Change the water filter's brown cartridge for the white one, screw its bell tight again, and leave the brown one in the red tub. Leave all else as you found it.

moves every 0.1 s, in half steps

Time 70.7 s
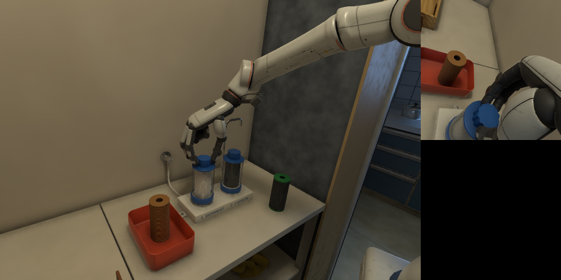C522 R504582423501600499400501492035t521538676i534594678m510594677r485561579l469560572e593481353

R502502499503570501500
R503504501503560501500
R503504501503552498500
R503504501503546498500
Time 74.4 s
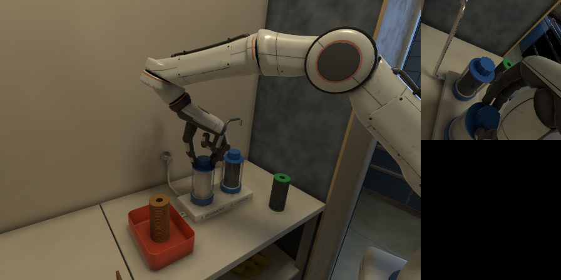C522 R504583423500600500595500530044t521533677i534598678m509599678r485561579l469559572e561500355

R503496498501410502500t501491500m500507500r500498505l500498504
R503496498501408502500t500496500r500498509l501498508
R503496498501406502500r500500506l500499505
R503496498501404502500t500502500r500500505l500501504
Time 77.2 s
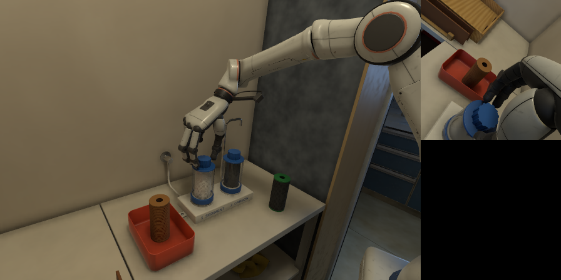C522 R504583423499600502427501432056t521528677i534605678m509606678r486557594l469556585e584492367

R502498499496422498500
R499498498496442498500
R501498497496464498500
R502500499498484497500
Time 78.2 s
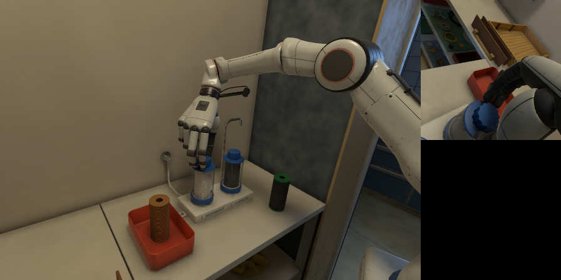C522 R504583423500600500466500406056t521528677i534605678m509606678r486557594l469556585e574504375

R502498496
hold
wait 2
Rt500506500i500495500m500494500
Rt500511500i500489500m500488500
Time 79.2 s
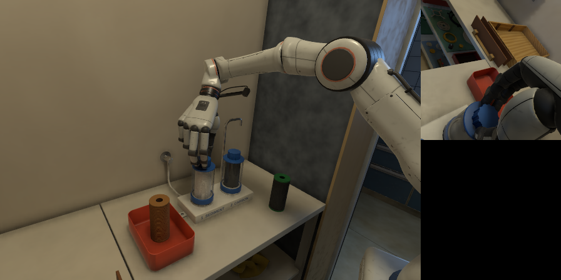C522 R504583422500600500466500406037t522536678i534594679m509595679r486557594l469556585e574504375

Rt502522493i498492497m499491495r500500496l501501496
Rt502524493i498490497m499489495r500500496
R502498499500508500500t502524493i498488497m500487495r500500496l501501496
R502498499500524500500r500500496
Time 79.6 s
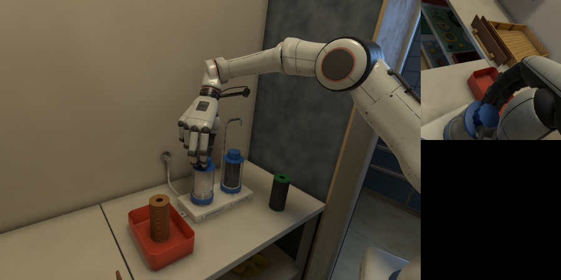C522 R504583423500600500464500407035t522538676i533595677m509595678r486557589l470557580e575504375

R502498499500546500500t502523494m500488496r500501496l501501497
R502498499501568502500r500501496l500501497
R502498499501584502500
R502498499501592502500r500501496l500501497
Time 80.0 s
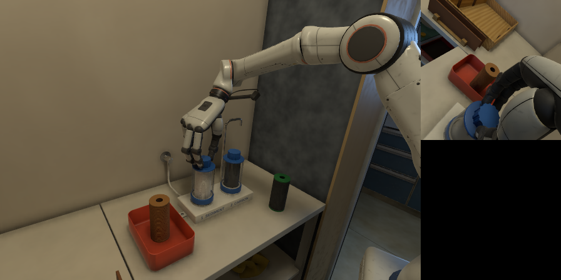C522 R504583423501600500431500427035t522538676i533594677m509595678r486558585l470558577e583493368

R502498499501594502500
R502500499504592502500r500501497l500501497
R502500499504588502500t502524493r499502498
R503500498503578501500
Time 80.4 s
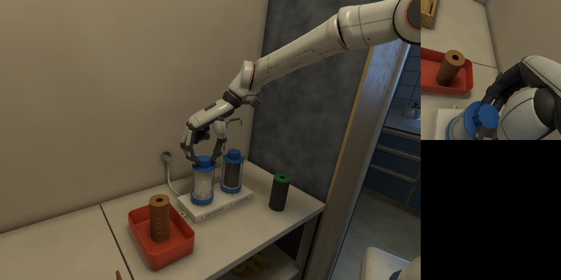C522 R504583423501600499401501488035t522538676i533594677m509594677r486559581l469559573e594481353

R502500499504570500500
R502500499504560500500r500502499
R503500498504552500500
R502502499502546499500
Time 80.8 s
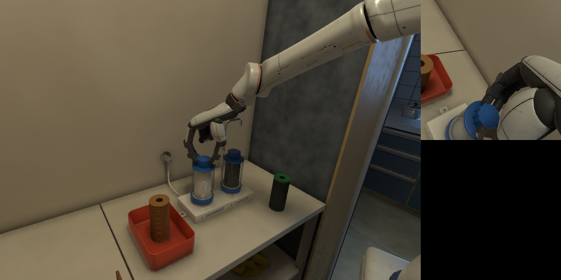C522 R504583422500600499409500542035t522538676i533594677m509594677r486561580l469559572e599477342

R502502499502540499500
R502502499502538499500
R503502501501534497500
R503502501501534497500
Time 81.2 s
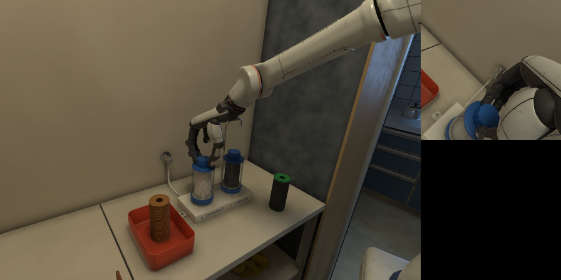C522 R504583422499600499425500566035t522538676i533594677m509594677r486561580l469559572e600475339

R503502501501534497500
R503502501501536497500
R503502501501540497500
R503502501501544497500
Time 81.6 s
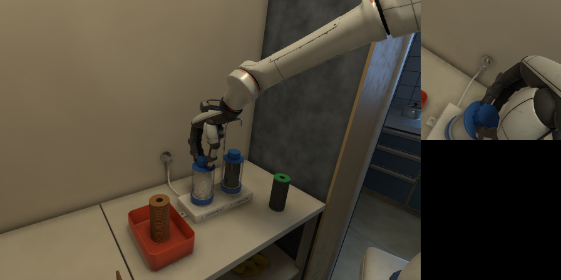C522 R504583422499600499446500584035t522538676i533594677m509594677r486561580l469559572e599475337

R503502501501550497500
R503502501502558496500
R504502502502572496500
R504500502501586497500
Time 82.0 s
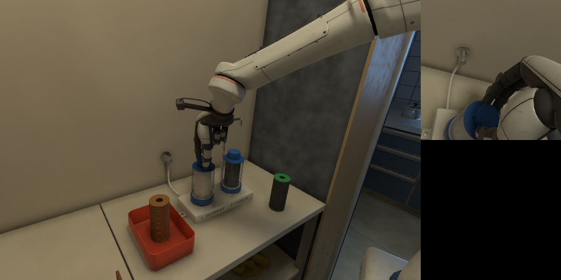C522 R504583422499600500487500599035t522537676i533594677m509594677r486561580l469559572e593477337

R504500502501594497500
R504500502500596496500
R504500502498596497500
R504500502498594497500
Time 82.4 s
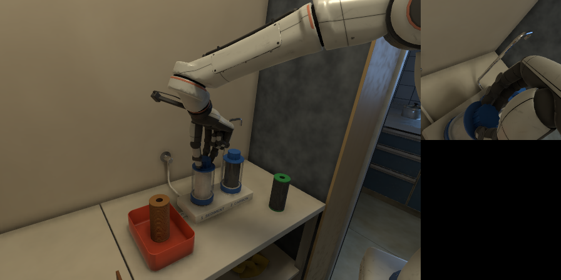C522 R504583422499600500556500583035t521537676i533593677m509594677r486561580l469559572e576485344

R504500502498594497500
R503500501498590497500
R503500501499590498500
R503500501497576499500
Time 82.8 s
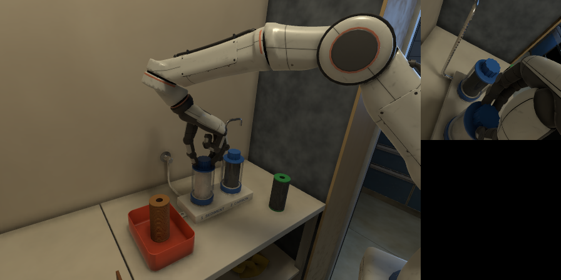C522 R504583422500600501596500529035t521537676i533593677m509594678r486561580l469559572e561500354

R503500501497556499500
R503500501497532499500
hold
R503500501498502501500
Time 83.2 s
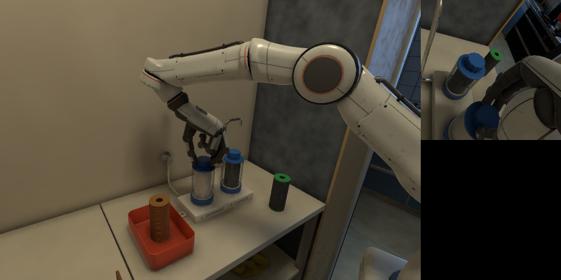C522 R504583422500600501600500502035t520537676i533593677m509594678r486561580l469559572e557508360

hold
hold
Rt503522495i499491498m500490497
R503498501500498500500t501510498i500496499m500495499
R503498501500494500500t500499500i500501500m500500499
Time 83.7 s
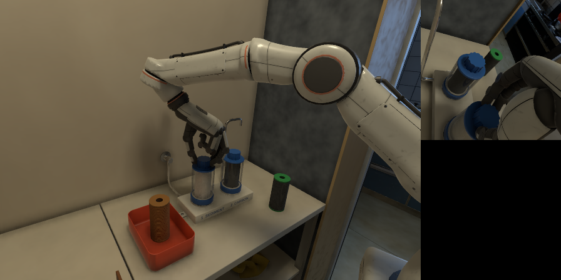C522 R504583422500600500600500502036t520537676i534594678m509594678r486561580l469559572e557508360

R503500501500490500500t500499500m500501500
R503500501500480500500t500499500i500502500m500502500
R502500499500466500500t500499500i500502500m500502500
R503498498500442500500t500497500i500504500m500504500
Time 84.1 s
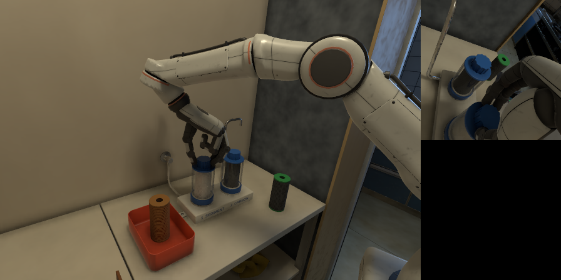C522 R504584423500600500599500514040t520534676i534595678m509596678r486561580l469559572e559504357

R503496498500422500500t500492500i500508500m500509500r500497504l501497504
R503496498501410502500t501491500i500508500r500498504l501496505
R503496498501404502500t501495500r500497509l501498507
R502496496501404502500t501500500m500501500r500499505l500499504
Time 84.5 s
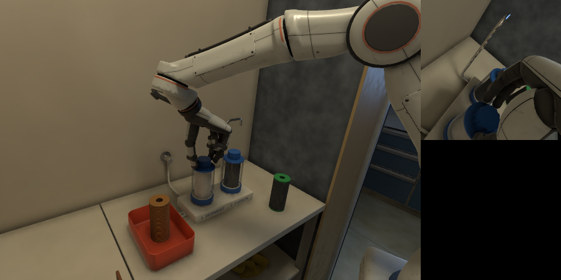C522 R504584423500600500574500567057t521526676i534604678m509605678r486559584l469556577e572489347

R501496497501404502500t500502500l501500503
R503496498499406503500r500500503l501500502
R503496498499406503500l501500502
R503496498500410504500r500500503l500500503
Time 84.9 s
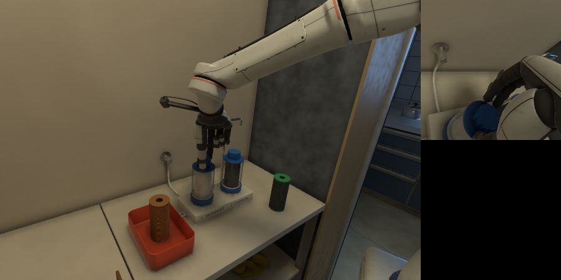C522 R504584423501600499502501600056t521528676i534605678m509605678r486558590l470556581e589479339

R503498498502420503500r500500503
R503496498499432503500l500500503
R502496499499444503500r500499502
R501496502500454504500l501500501
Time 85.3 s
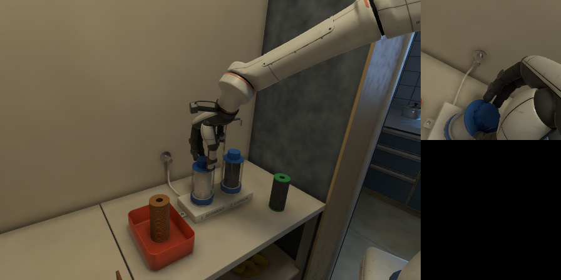C522 R504584422501600500451501587056t521528676i534605678m509605678r486558593l469555585e597476337

R503498501499460503500
R503496501499464503500
R503496501499464503500
R503496501499464503500
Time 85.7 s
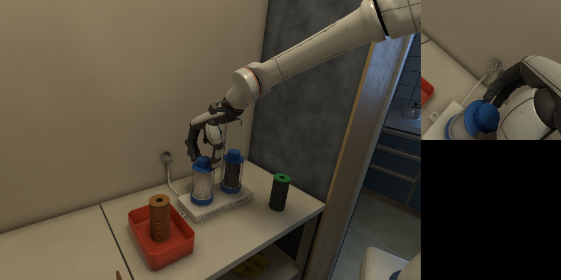C522 R504584422501600500428501569056t521528676i534605678m509605678r486557594l470556585e599475338

R500498500499466503500
R500498500499464503500
R502498499498460501500
R502496499498456501500
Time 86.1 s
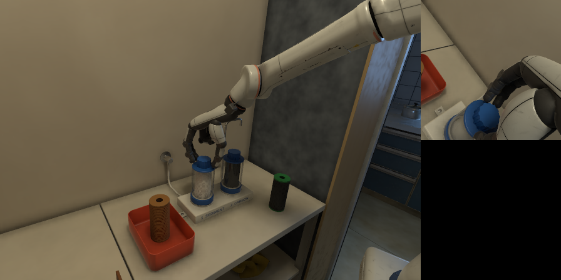C522 R504584422501600501411501547056t521528676i534605678m509605678r486557594l470556585e599476341

R500496500498454501500
R500498500497446502500
R500498500498438504500
R502498499498426504500
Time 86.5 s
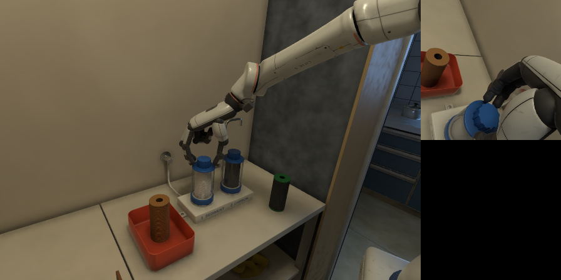C522 R504583423501600501400500508056t521528676i534605678m509605678r486557594l470556585e596479349

R502496499498418501500
R500496500497412499500
R500498500496408500500
R503500501496408500500
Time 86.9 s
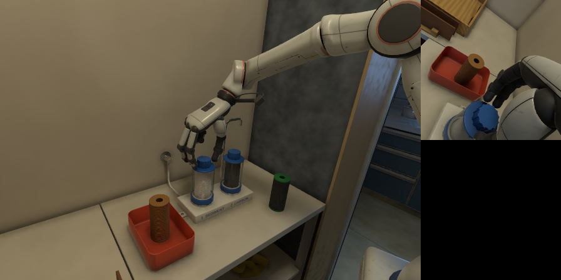C522 R504583423500600502412501453056t521528676i534605678m509605678r486557594l470556585e587489363

R503500501497410499500
R502498499496422498500
R499498498496442498500
R501498497496464498500
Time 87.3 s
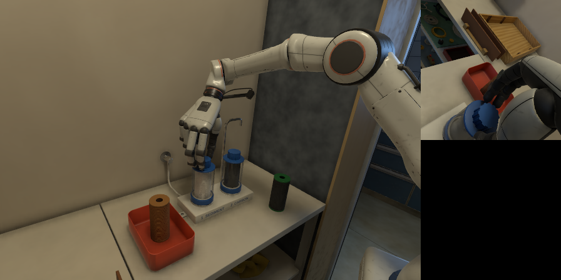C522 R504583423499600501460500408056t521528676i534605678m509605678r486557594l470556585e576502374

R501498497498486497500
hold
hold
hold
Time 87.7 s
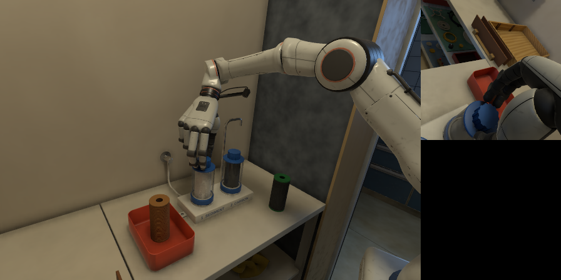C522 R504583423500600500466500406056t521528676i534605678m509605678r486557594l470556585e574504375

Rt500505500i500496500m500494500
Rt500511500i500490500m500489500
Rt500511500i500489500m500488500
Rt500510500i500489500m500488500
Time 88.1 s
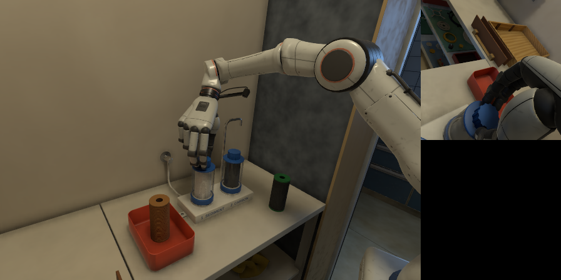C522 R504583423500600500466500406039t521536677i534596678m509596678r486557594l470556585e574504375

Rt500499500i500501500m500499499
R502500499t501515496i499495498m499493496r500500498l500500498
Rt503533489i498487496m499486493r500500496l500500496
Rt505544483i497480494m499479491r500500496l501500496
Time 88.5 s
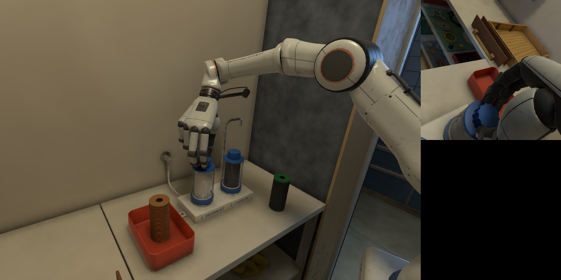C522 R504583423500600500466500406035t521538676i534595677m508594677r486557592l470556583e574505375

R502498499500508500500t505542484r500500496l501501496
R501498497500524500500t505542484i497479493m499478491r500500496l501501496
R502498496500546500500r500500496
R502498496501568502500t504542484r500501496l500501497
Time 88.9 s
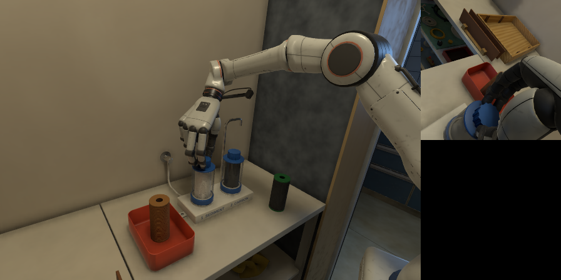C522 R504583423501600500449500414034t522539676i533595677m508594677r486557586l470557578e578500373

R502498496501584502500i497479494r500501496l500501497
R501498497501592502500
R501500497503596501500r499501497l500501497
R501500497503592501500
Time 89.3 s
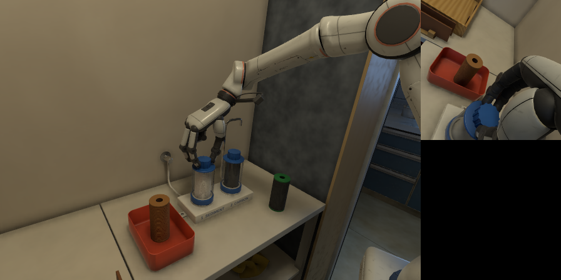C522 R504583423501600499406501465034t521539676i533594677m508593677r486558582l470558575e589486360

R501500497504584502500m500479492r499502498l500501498
R501500497504576502500
R501500497503570501500
R502502499502560499500r500502498l500501499
